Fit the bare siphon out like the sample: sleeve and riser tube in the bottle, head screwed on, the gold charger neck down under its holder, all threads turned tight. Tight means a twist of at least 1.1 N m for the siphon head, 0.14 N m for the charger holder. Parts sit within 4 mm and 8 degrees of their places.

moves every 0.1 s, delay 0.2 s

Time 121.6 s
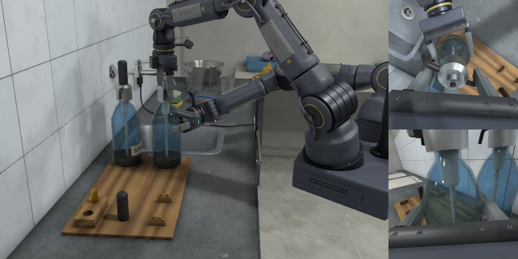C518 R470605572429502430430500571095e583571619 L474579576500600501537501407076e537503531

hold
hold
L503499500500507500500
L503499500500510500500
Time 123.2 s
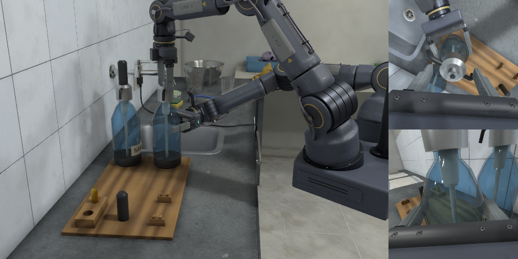C518 R470605572430503428428501570095e583571618 L474569576500600501536501407076e538501530

L483497476500492500500
L475512465500491500500
L471521458500490500500
L470527454499491500500
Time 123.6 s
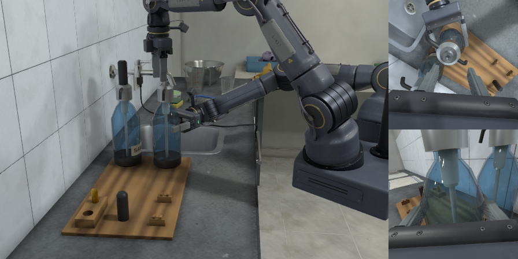C518 R470605572430503428428501570095e583571618 L468567567500600501545501411039e536502527

L471529455499493500500
L472531455500494500500e481514493
L474531455500494500500
L476531455500494500500
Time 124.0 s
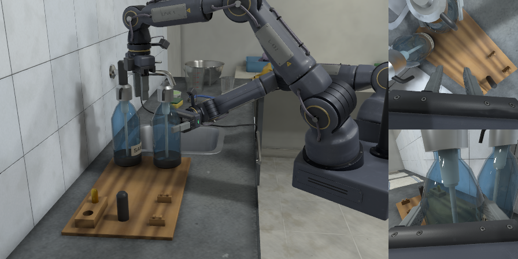C518 R470605572430503428428501570095e583571619 L455579548501600500555500416038e528507523

L477532455500495501500
L478533455500496501500
L479534455500496501500
L480534455500496500500
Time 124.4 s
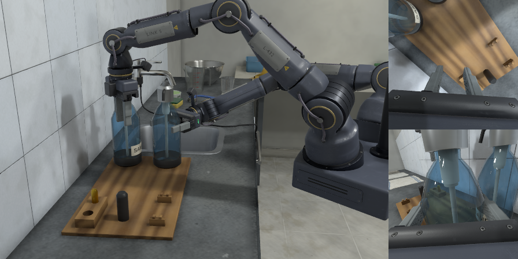C518 R470605572430503428428501570095e583571619 L446591531500600501560500420038e522512519

L481534455499496500500
L482535454499496500500
L483534456500496501500
L486530460500497501500
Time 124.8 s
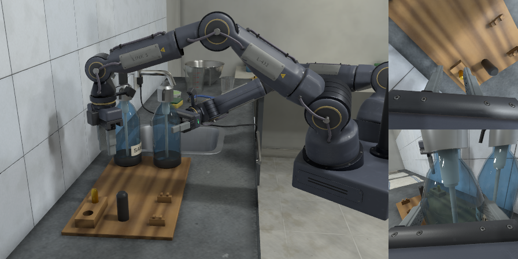C518 R470605572430503428428501570095e583571619 L437606513501600500565499424038e513522512

L490522470500498501500
L496512484
hold
L501499500
